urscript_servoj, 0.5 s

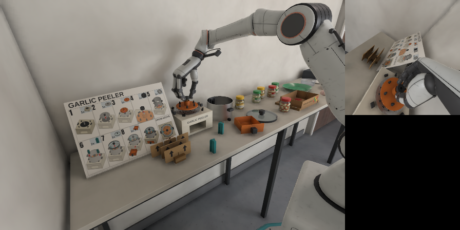R joints 17 33 66 10 92 -117, 709 -60 177, 1 0 -100, 43 90 0, 23, tips 21 44 177, 34 88 178, 9 89 178, -14 57 94, -30 56 84. Torso joints 401. Base. Camera 172 574 463, 65 -63 -42, -72 -69 -8
servoj([0.3011, 0.5771, 1.1550, 0.1756, 1.6142, -2.0417])
rq_move(212)
set_thumb([0.021, 0.044, 0.177])
set_index([0.034, 0.088, 0.178])
set_middle([0.009, 0.089, 0.178])
set_ring([-0.014, 0.057, 0.094])
set_little([-0.030, 0.056, 0.084])
set_torso([0.401])
set_base([0.000, 0.000, 0.0000])

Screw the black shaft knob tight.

servoj([0.2793, 0.3861, 1.4385, 0.3069, 1.1632, -1.5348])
rq_move(246)
set_thumb([0.023, 0.059, 0.173])
set_index([0.032, 0.081, 0.176])
set_middle([0.008, 0.081, 0.175])
set_ring([-0.014, 0.057, 0.090])
set_little([-0.030, 0.056, 0.081])
